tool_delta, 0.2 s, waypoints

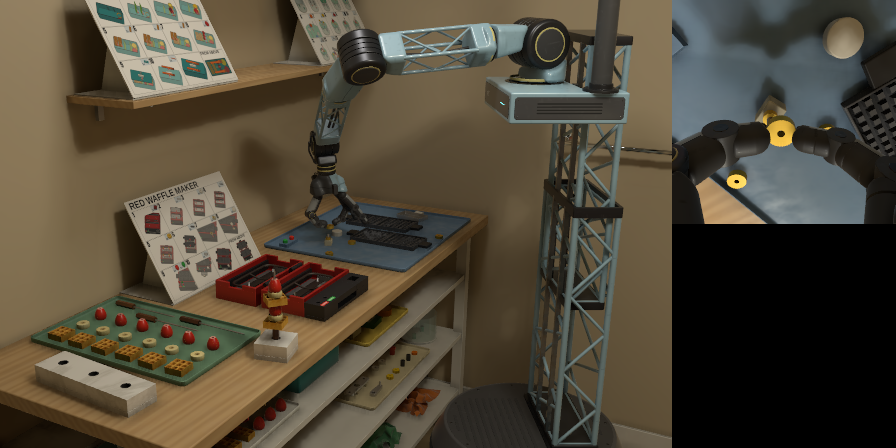R -18 758 2461, 7 100 4, 90 -8 42, 17, tips 0 -23 158, 30 107 170, 0 17 160, -30 110 169. Camera 825, 0 29 96, 100 0 0

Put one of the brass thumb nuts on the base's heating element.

R448472483500500496485t500509496i500494503m500487493r500496502
